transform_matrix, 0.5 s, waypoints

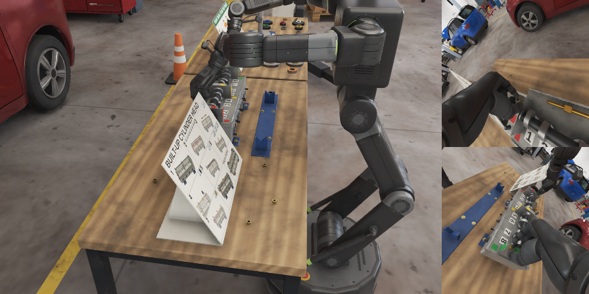R 451 -296 187, 0 0 -100, 3 100 0, 8, tips 15 30 125, 15 63 125, 6 43 74, -10 40 66, -21 39 60. L 514 93 187, 1 0 -100, -66 -75 0, 5, tips 17 -33 124, 16 -59 125, 7 -45 63, -10 -43 56, -22 -42 51. Base. Camera 200 1379 860, 16 -82 -55, -98 -18 -1
right matrix: -1.000 0.027 -0.003 0.451 0.027 1.000 0.000 -0.296 0.003 0.000 -1.000 0.187; gripper: 0.008; thumb: 0.015 0.030 0.125; index: 0.015 0.063 0.125; middle: 0.006 0.043 0.074; ring: -0.010 0.040 0.066; little: -0.021 0.039 0.060
left matrix: 0.753 -0.657 0.006 0.514 -0.657 -0.754 -0.004 0.093 0.007 -0.001 -1.000 0.187; gripper: 0.005; thumb: 0.017 -0.033 0.124; index: 0.016 -0.059 0.125; middle: 0.007 -0.045 0.063; ring: -0.010 -0.043 0.056; little: -0.022 -0.042 0.051
base: 0.000 0.000 0.000

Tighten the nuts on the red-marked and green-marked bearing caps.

right matrix: -0.689 -0.725 -0.001 0.450 -0.725 0.689 -0.001 -0.294 0.001 0.001 -1.000 0.187; index: 0.015 0.062 0.125; little: -0.021 0.039 0.059
left matrix: 0.993 0.118 0.001 0.513 0.118 -0.993 0.001 0.093 0.001 0.000 -1.000 0.186; gripper: 0.003; index: 0.016 -0.057 0.124; middle: 0.007 -0.044 0.064
base: 0.000 0.000 -0.001
